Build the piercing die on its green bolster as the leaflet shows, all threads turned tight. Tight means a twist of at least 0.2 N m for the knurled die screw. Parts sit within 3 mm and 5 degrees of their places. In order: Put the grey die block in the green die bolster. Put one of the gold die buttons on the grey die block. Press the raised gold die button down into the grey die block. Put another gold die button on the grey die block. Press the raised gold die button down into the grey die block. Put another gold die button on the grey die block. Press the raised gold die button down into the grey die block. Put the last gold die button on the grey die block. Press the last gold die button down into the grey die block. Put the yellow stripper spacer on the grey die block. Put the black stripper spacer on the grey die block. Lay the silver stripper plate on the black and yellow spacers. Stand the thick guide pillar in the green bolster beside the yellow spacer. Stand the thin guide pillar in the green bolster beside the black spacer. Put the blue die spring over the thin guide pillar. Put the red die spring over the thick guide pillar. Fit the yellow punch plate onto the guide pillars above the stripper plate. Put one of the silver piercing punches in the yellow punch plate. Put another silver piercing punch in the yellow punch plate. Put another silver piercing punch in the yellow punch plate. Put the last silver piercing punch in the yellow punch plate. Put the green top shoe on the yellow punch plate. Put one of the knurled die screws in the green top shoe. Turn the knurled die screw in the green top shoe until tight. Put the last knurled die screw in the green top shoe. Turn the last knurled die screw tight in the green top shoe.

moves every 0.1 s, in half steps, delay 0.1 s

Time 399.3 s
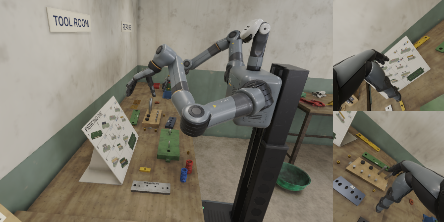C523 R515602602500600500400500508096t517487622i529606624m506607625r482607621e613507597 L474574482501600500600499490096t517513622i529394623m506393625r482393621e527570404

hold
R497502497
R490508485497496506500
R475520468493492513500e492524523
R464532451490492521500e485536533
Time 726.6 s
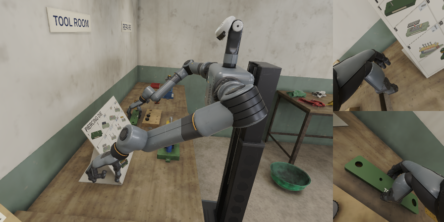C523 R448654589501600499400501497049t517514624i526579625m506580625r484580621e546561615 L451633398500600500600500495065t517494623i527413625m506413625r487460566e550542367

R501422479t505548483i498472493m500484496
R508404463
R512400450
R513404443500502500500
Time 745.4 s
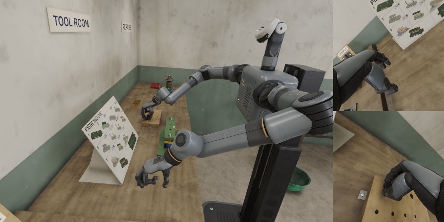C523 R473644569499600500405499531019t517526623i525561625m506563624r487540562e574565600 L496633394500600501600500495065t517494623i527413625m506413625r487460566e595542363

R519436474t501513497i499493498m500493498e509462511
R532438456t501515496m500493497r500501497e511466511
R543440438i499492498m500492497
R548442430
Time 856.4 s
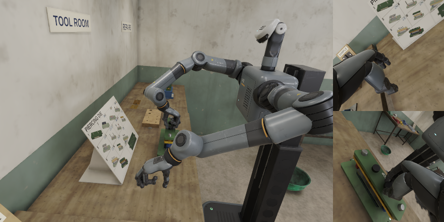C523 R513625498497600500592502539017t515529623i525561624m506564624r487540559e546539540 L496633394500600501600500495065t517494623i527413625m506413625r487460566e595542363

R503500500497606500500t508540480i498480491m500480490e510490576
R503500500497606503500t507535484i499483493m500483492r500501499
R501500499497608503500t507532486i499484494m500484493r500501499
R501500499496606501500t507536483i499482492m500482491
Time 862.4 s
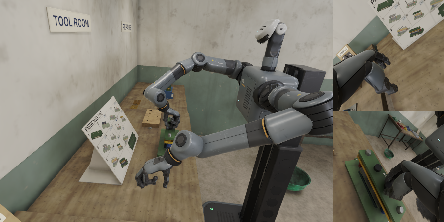C523 R512625498499600500588501548017t513529623i525560624m506563624r487541558e546540538 L496633394500600501600500495065t517494623i527413625m506413625r487460566e595542363

R501500501
R501500501500510500500
R501500501500524500500
R501500501500526500500t514545476r500501499
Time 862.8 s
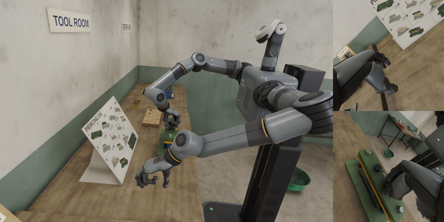C523 R512625498499600500589501546017t512529623i525560624m506563624r487542557e546540538 L496633394500600501600500495065t517494623i527413625m506413625r487460566e595542363

hold
hold
Rt518545476m500476487
Rt517544477i499482492m500477488
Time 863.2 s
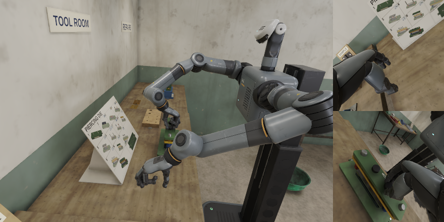C523 R512625498499600500593501536016t511529623i525559624m506564624r486543556e546541540 L496633394500600500600500495065t517494623i527413625m506413625r487460566e595542363

R501498499500500500500t509523493i499491497m500488495
R501500499500498500500t499500500i500499500m500500501
R500500497500496500500t499499500i500501500m500501500
R501500496501494501500t500499500i500502500m500502500
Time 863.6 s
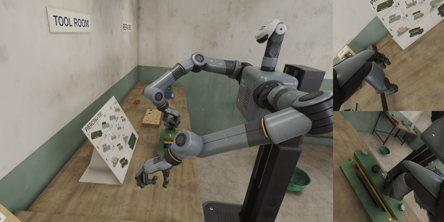C523 R513625498499600500593501538018t511528623i525560624m506564625r486543556e546541540 L496633395500600500600500495065t517494623i527413625m506413625r487460566e595542363

Rt501499499m500502499
R500500497499498501500t500498500i500503500m500503500
Rt503495500i501507500m500505500r500498504
R500498500t504497500i501508500m500503500r500499505
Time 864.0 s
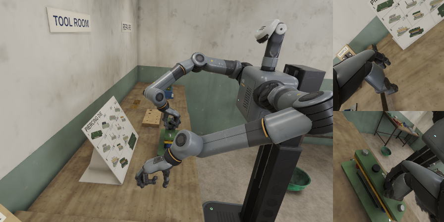C523 R513625497499600500591501541024t511525623i525563624m506567624r486543556e546541539 L496633394500600501600500495065t517494623i527413625m506413625r487460566e595542363

Rt505499500m500501500r500499505
Rt503501500i500501500r500499506
R500498500t502497500i500503500m500504500r500499505
R500486500t501492500i501508500m500510500r500499504
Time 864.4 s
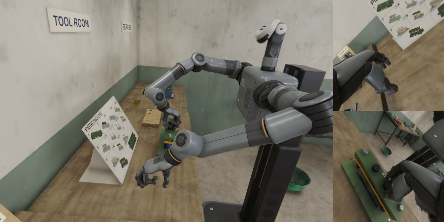C523 R513625497498600500591502541032t515522623i526571624m506570624r487542561e546540539 L496633394500600501600500495065t517494623i527413625m506413625r487460566e595542363

R501470504t501491500i501509500r500500502
R509450517e507458518
R518440534r500500501e513442535
R529438559t500499500
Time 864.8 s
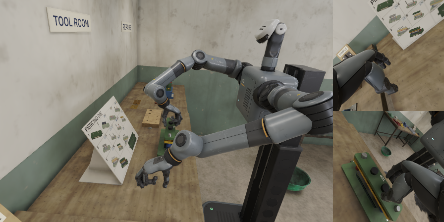C523 R513619499498600500591502541048t517515623i526579624m506579625r487541566e547536541 L496633394500600501600500495065t517494623i527413625m506413625r487460566e595542363

R540444580
R545448591
R547450593
R547452593
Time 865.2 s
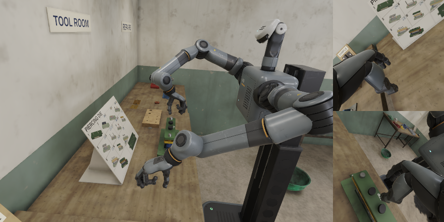C523 R519608511497600499591503541050t517513623i527580624m506580625r487540567e553522557 L496633394500600501600500495065t517494623i527413625m506413625r487460566e595542363

R545454588e556458571
R537460574
R528470555
R513486529
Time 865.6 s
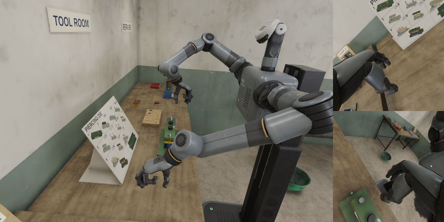C523 R530597532497600499591503541050t517514623i527580624m506580625r487540567e564513573 L496633395500600501600500495065t517494623i527413625m506413625r487460566e595542363

R504496510
hold
R499500499501500499500
hold
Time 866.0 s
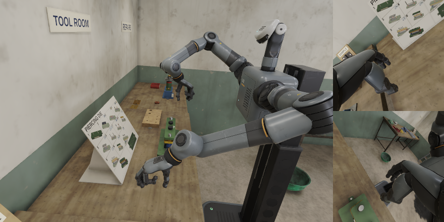C523 R531595536498600500591502541050t517514623i527580624m506580625r487540567e567512576 L496633394500600501600500495065t517494623i527413625m506413625r487460566e595542363

hold
hold
hold
hold
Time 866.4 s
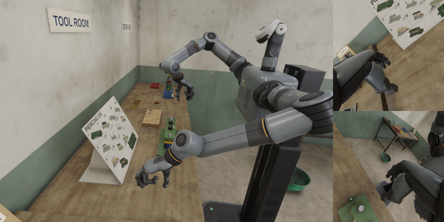C523 R531595536498600500591502541050t517514623i527580624m506580625r487540567e567512576 L496632394500600501600500495065t517494623i527413625m506413625r487460566e595542363

hold
hold
hold
hold
